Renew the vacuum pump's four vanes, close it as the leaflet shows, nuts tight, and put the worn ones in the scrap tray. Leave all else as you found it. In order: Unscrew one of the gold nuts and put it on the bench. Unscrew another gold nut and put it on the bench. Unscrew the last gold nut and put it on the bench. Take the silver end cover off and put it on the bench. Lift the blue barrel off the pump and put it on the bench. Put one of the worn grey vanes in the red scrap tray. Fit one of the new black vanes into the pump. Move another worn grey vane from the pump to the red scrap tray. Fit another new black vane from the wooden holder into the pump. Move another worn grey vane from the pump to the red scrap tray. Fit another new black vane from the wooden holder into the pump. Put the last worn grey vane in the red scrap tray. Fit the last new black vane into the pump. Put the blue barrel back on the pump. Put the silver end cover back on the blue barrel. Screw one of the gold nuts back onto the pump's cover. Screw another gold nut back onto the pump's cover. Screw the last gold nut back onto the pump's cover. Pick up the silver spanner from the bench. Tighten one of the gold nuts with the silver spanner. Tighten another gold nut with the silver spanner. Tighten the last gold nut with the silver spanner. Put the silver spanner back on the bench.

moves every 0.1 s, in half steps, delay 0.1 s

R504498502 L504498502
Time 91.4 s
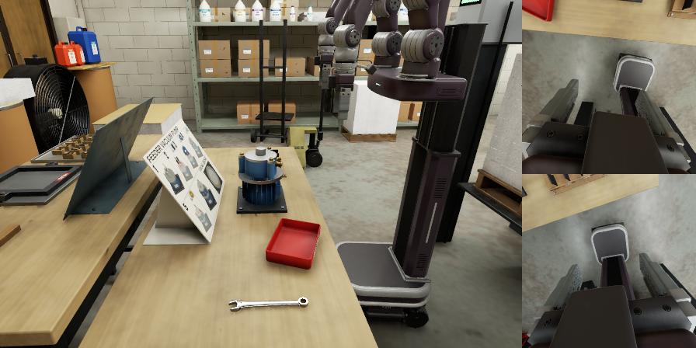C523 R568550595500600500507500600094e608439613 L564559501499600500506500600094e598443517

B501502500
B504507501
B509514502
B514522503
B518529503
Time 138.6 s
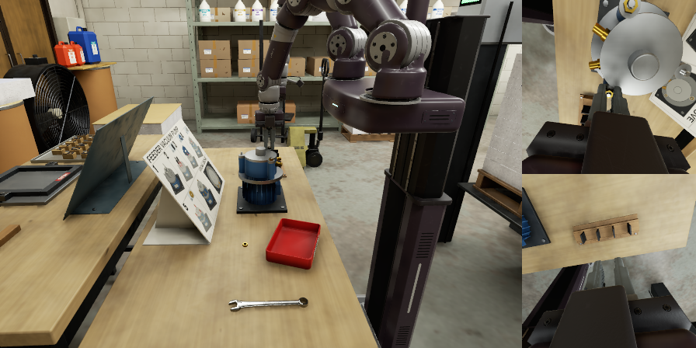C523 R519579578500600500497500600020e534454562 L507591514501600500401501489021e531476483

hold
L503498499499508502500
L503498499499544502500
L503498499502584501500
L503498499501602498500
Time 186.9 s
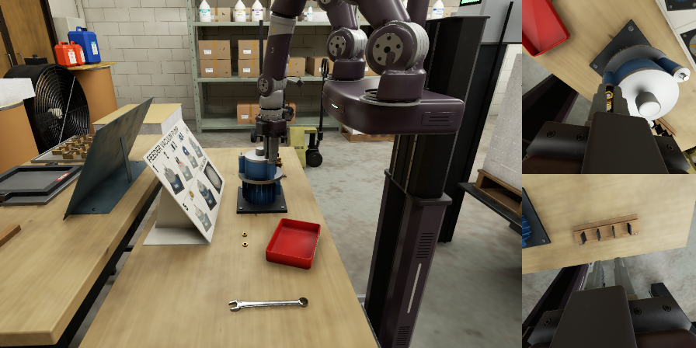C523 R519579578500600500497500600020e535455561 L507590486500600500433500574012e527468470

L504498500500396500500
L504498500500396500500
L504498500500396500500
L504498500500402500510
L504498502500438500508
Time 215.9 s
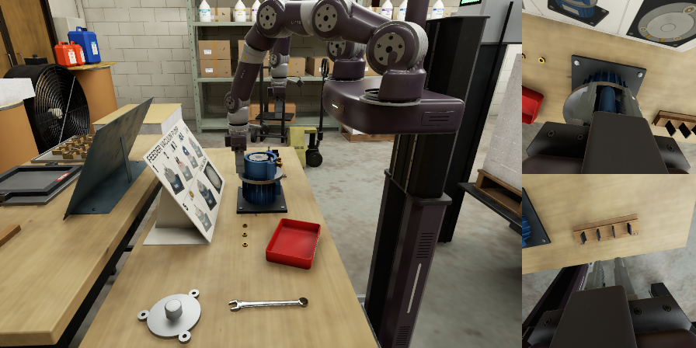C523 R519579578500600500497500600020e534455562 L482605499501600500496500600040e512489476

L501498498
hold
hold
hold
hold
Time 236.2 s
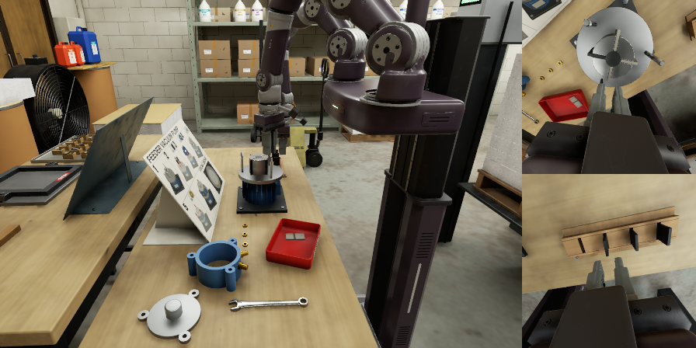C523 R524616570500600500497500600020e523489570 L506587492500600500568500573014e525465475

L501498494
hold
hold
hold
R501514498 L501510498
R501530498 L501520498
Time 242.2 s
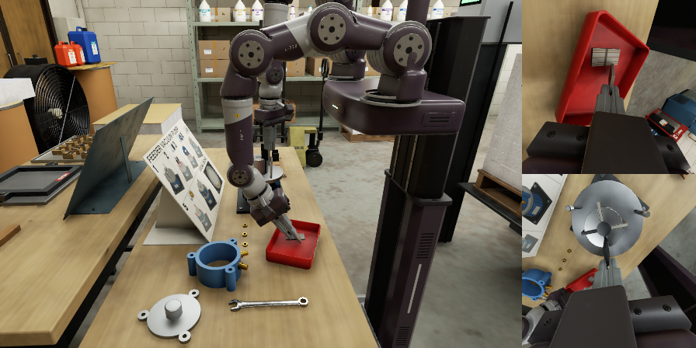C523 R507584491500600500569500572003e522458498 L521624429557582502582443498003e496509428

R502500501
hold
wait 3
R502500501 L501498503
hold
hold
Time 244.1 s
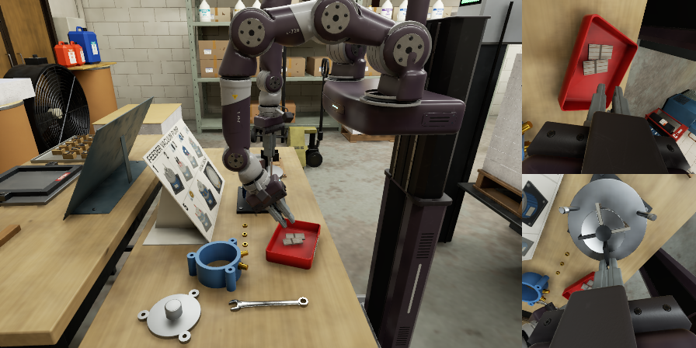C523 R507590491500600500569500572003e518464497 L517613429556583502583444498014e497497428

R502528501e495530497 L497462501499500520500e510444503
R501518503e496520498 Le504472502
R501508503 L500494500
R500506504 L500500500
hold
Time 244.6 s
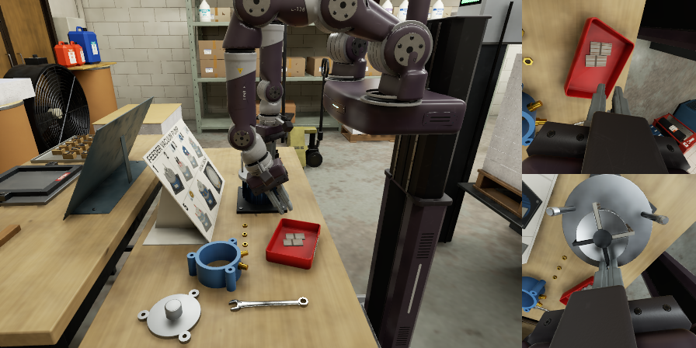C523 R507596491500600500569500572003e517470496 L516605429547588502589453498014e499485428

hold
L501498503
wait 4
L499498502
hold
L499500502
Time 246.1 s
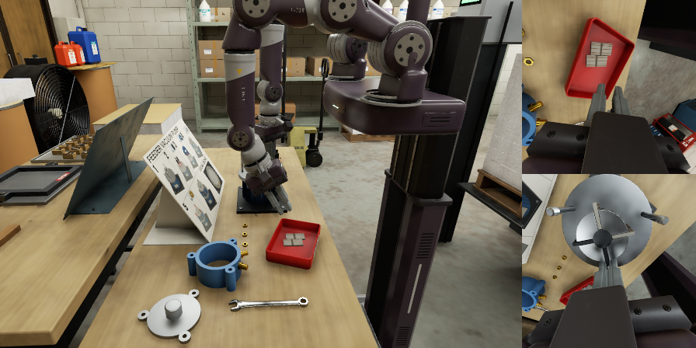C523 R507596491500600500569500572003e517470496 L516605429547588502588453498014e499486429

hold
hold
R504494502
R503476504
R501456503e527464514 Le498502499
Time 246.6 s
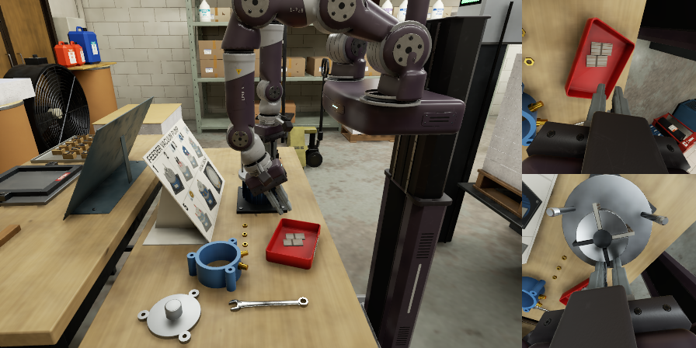C523 R507596492500600500569500572014e517470496 L515605429547588502588453498014e499485429

R499448502e532460516
R502452510500498500506 L501496507497500501500
R503470547500490500500 L488480537487492507500
R504490585503480499500 L476462569477482515500
R504500603503476499500 L473454585475478519500
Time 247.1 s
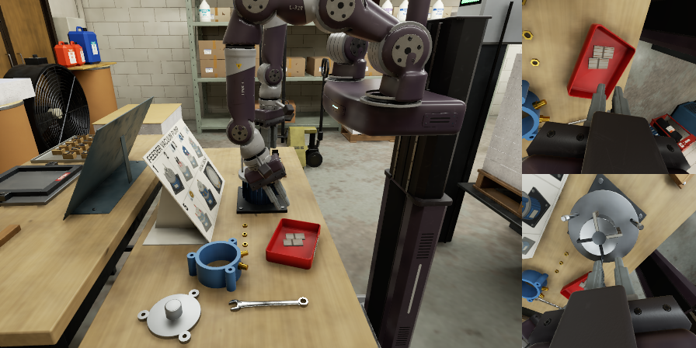C523 R507585498500600500565500576020e523460503 L514602434544590498590456505014e499483433

R507502606500476500500 L471454588478476520500
R506500604500478500500 L470454586483476520500
R506500599500476500500 L470454586487474521500
R505508597502476501500 L470456586491472522500
R503518596503476499500 L469460587494472521500
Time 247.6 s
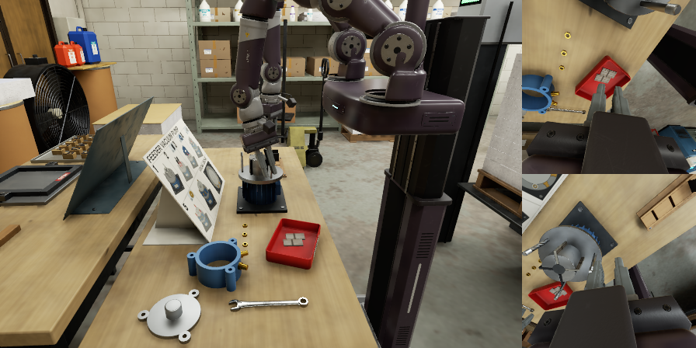C523 R509586526500600499546501589020e516459523 L505590458527596489592478532014e509470455

R502528593503476499500 L469470592497474519500
R500538592503476499500 L469484596500474518500
R500542592504478500500 L466494597502472519500
R503542591504478502500 L466498597504472518500
R503542591504476502500 L468498598507472517500
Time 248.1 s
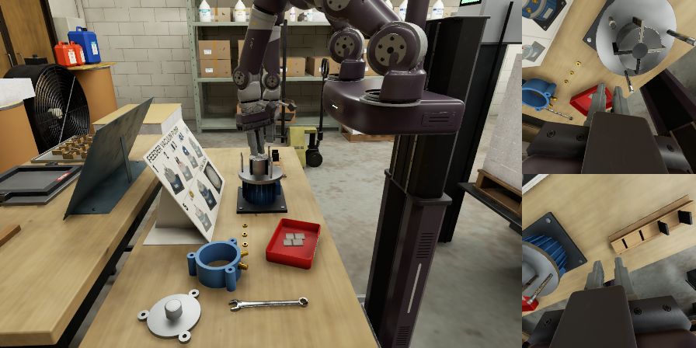C523 R510597551500600499525501597020e518469546 L496584484511599491583495555014e518467468

R503542591503476499500 L468498598510472516500
R503544591503476499500 L473502589509474513500
R502544589504476502500 L476504573508478511500
R502540580504480502500 L487512543507488508500
R503536564503484499500 L496518512
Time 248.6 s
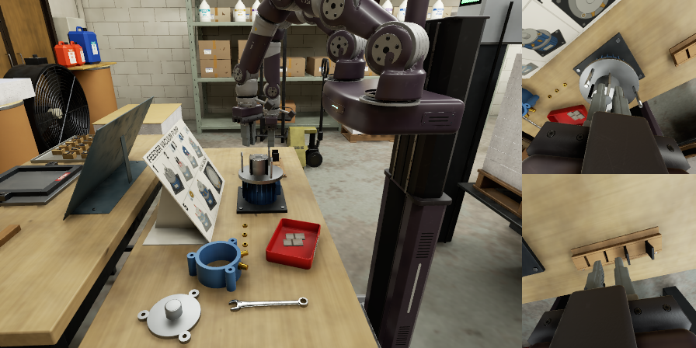C523 R512609576500600499503501600020e518481568 L489585508501600499569501573014e521473478

R502530537503490499500 L502514496
R500524513
R499512502
hold
hold
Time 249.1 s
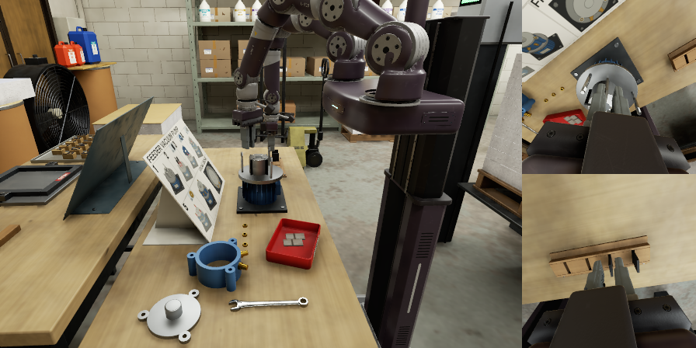C523 R512616582500600500497500600020e518489575 L488588508500600500568500573014e520475479

hold
hold
hold
L502498496
R503498495 L503498495
hold
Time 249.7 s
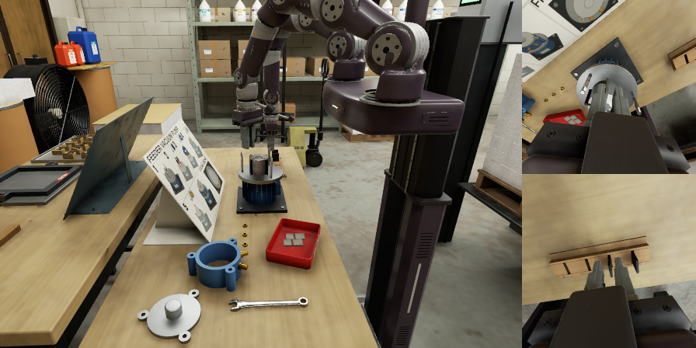C523 R512616582500600500497500600020e518489575 L488588508500600500568500573014e520475479

hold
hold
R504514497 L504508497
R504530497 L504518497500498500500
R501534498 L502524496
R501528498 L502526496
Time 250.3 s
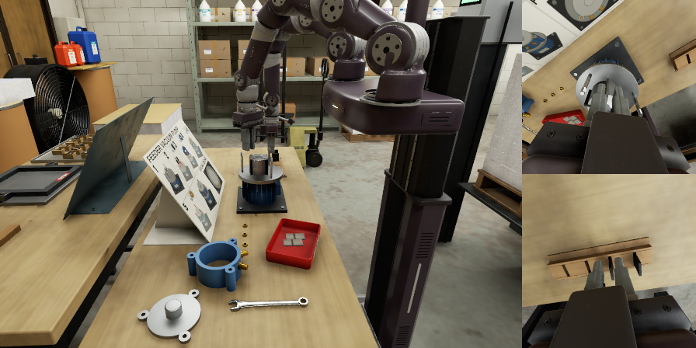C523 R512619582500600500497500600020e518493575 L489590508500600500568500573014e520477479

R501514498 L501526498
L504524497
L504512497
hold
hold
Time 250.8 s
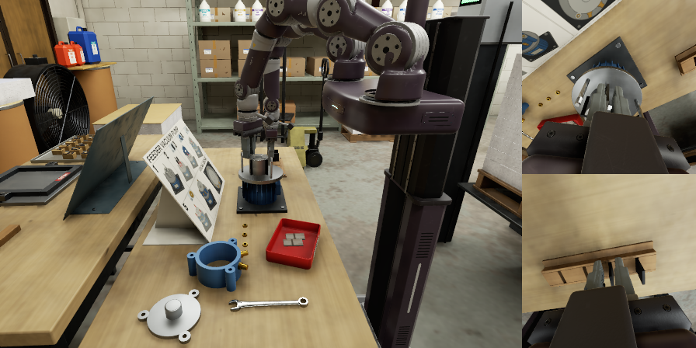C523 R512624582500600500497500600020e518497575 L489596508500600500568500573014e518482480

R504498497500498500480 L501498498500500500486
hold
hold
hold
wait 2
R503480499 L503472499
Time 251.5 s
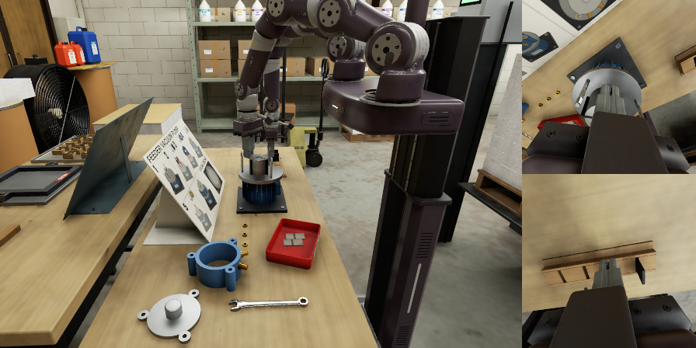C523 R512624582500600500496500600003e518497575 L488596508500600500568500573003e518482480

R502462496500502500500 L503442499
R499452484500504500500 L504432497
R496448469500508500500 L504432497
R489444447500516500500 L502432496
R483440427500522500500 L505438491499502497500
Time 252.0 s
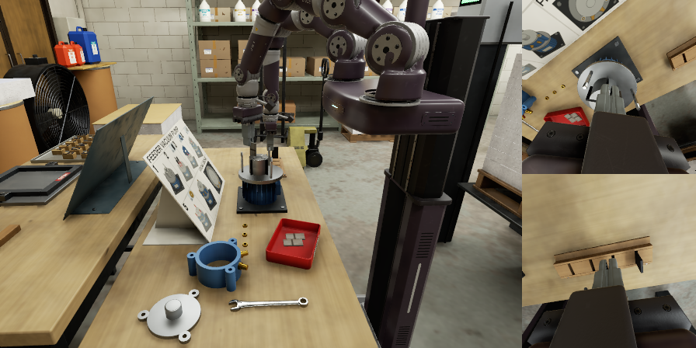C523 R511614579500600500500500600003e518487572 L489583508499600500568500573003e521472478

R482436417499526502500 L519462454495512493500
R482436417497526501500 L536486411491522487500
R483438418498524499500 L544496395491526482500
R484440416498526499500 L545498393489526481500
R483440418497526501500 L545498393490528479500
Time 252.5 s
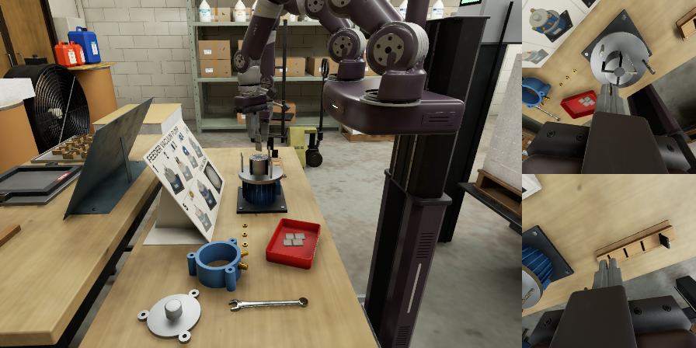C523 R504596559500600501523499597003e514470553 L495574492508600495577497563003e523461469

R483440419497526501500 L547500394494528477500
R483442418498526499500e488444436 L544512399498526477500e490496475
R485444414498524499500 L541530406500524478500
R484456411497524501500 L538552416504524475500
R479468409497526501500 L537568422506526476500
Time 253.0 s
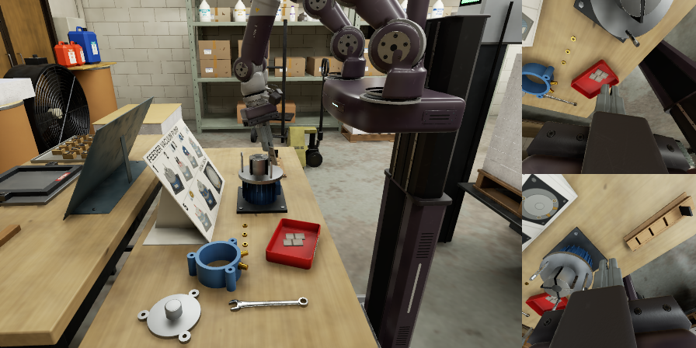C523 R498579538500600501546499589003e512454534 L506578465525596488589482543003e518460458

R475480404498526499500e507492463 L533574427508524475500e439568469
R474494401498524499500e497506431 L533576430513524475500e463542484
R476508410499522502500e496506460 L533576430516522477500e448582449
R483516427497518501500e487522451 L533578430521520477500
R490524457498510499500e481526470 L534576432525520477500
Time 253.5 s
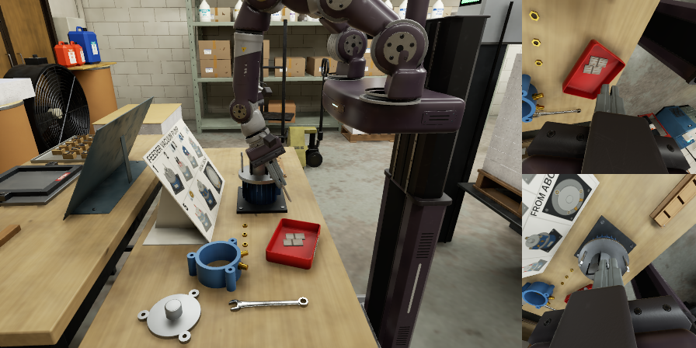C523 R490576512500600501566499575003e513454513 L516600443548587490587454516003e500484444

R497526485e479526487 L532570438526518480500
R501518498499502502500e487518498 L521544463517510488500
Re494506499 L510512489
hold
hold
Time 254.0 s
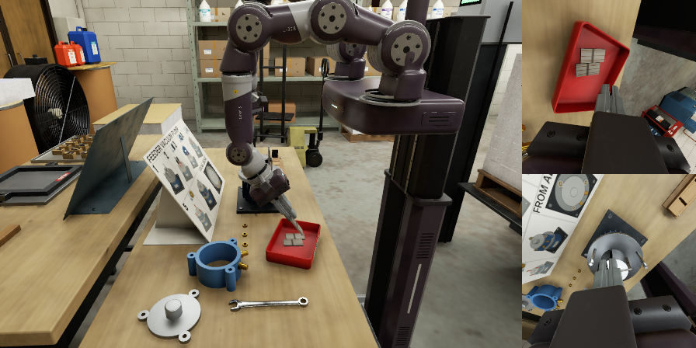C523 R489581508500600501569500573003e510457511 L521612432558582498582442499003e496496433

hold
L500500500
R500498500 L498502499
R501498503 L499500502
hold
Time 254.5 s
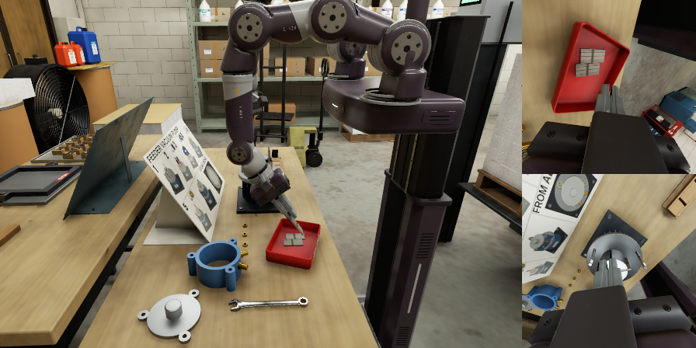C523 R489581508500600501569500573003e510457511 L521612432557582498582443500003e496496433

hold
hold
hold
R503502499 L503518499
R503506499 L503536499500502500500
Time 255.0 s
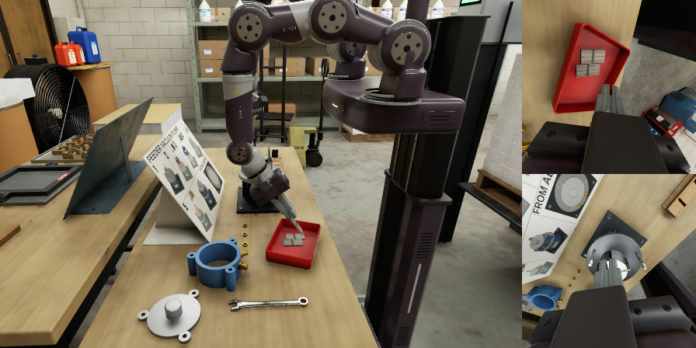C523 R489581508500600500569500573003e510457512 L521613433557582498582443500003e496496434

R501508498 L503540499
R501506498 L504538502
R503506499 L504534502
R504508502 L503524499
R504508502 L503512499
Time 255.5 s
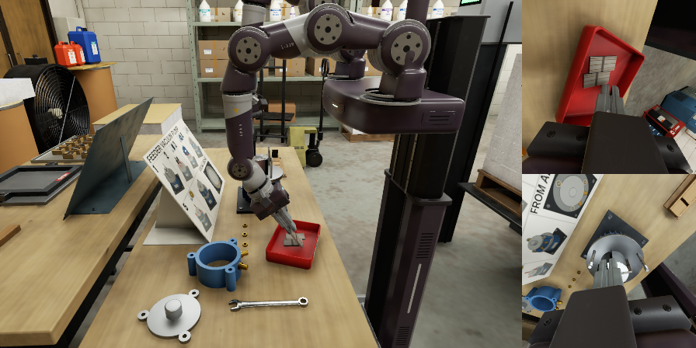C523 R489583508500600500569500573003e509459511 L521623433558582497582442499003e496507434

R504508500
R504510500
hold
hold
hold
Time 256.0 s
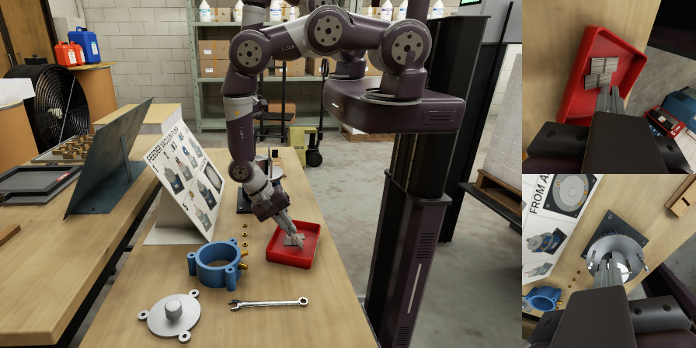C523 R489584508500600500569500573003e508459511 L521624433557582497582443499003e496509434

hold
hold
L503498499
hold
hold
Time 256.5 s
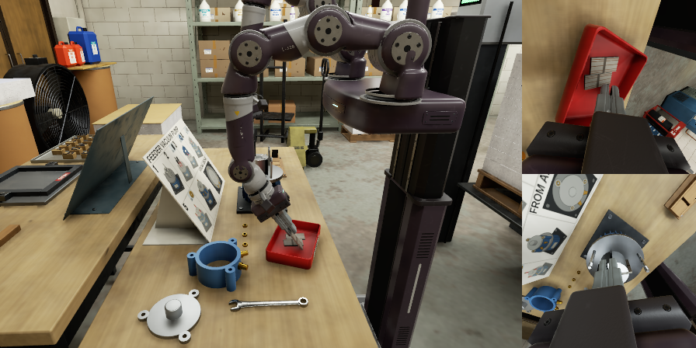C523 R489584508500600500569500573003e508459511 L521624432557582497582443499003e496508434

hold
R504502502
R504496502
R504488502
R504484500 L502498501
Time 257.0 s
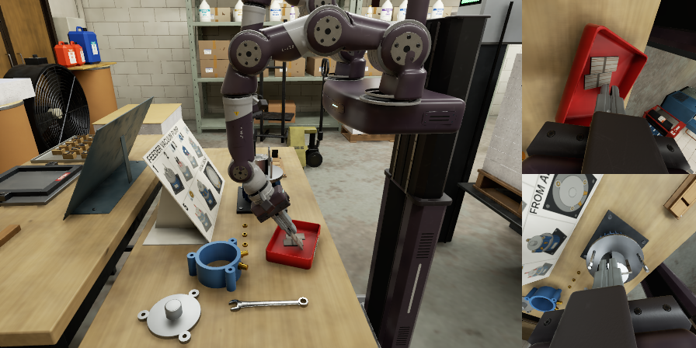C523 R489583508500600500569500573003e509459511 L521624432557582497582443499003e496508434

R503488499
hold
hold
hold
hold
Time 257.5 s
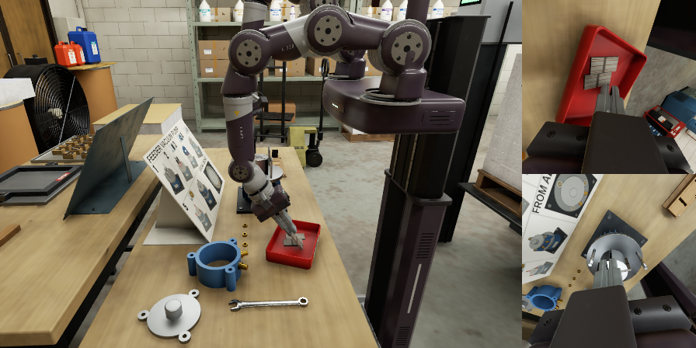C523 R489581508500600500569500573003e510457511 L521624432557582497582443499003e496508434

hold
R504498502
hold
R504500500
hold
hold
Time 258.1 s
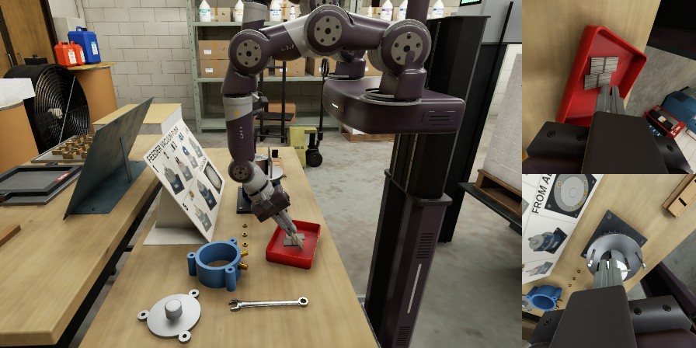C523 R490581508500600500569500573003e510457511 L521624432557582497582443499003e496508434

R501500503
R499502502
R499504502
R499504502
R501506503
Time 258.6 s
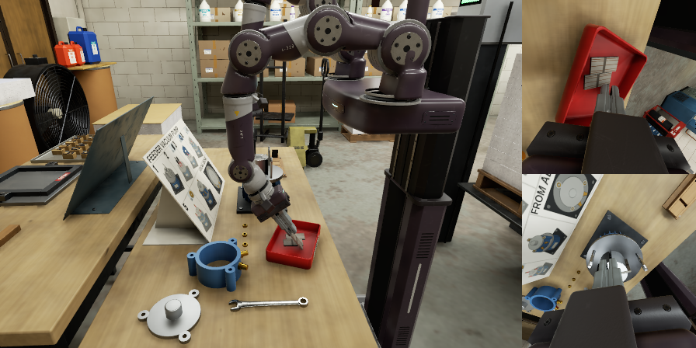C523 R489582509500600500569500573003e509458512 L521624432557582497582443499003e496508434

R502508501
R503508499
R503508499
hold
R502500501
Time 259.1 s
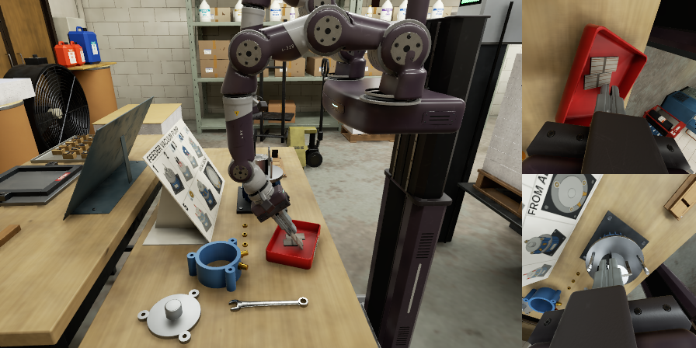C523 R489585509500600501569500573003e508460511 L521624432557582497582443499003e496508434

hold
hold
L502498501500500500511
hold
hold
hold
